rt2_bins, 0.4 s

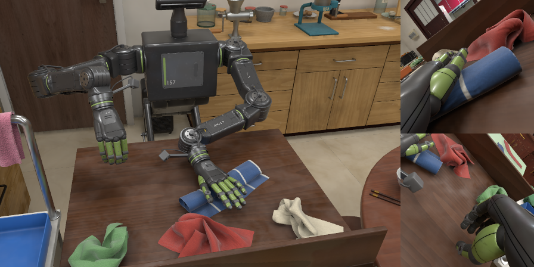R 539 -256 889, 1 0 -100, 96 27 0, 20, tips 15 29 124, 21 64 125, 4 64 125, -13 65 122, -27 67 109. L 669 -8 761, 50 7 -86, -79 -36 -49, 30, tips 56 -104 74, 27 -143 97, 4 -154 102, -18 -145 98, -41 -127 77. Base. Camera 1386 -207 1496, -82 18 -54, 20 98 1

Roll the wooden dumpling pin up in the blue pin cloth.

0 128 128 128 128 128 128 202 128 128 128 128 128 128 128 128 128 128 128 128 128 128 128 139 135 128 128 128 128 175 128 128 128 128 128 128 128 128 128 128 128 128 129 131 135 128 128 128
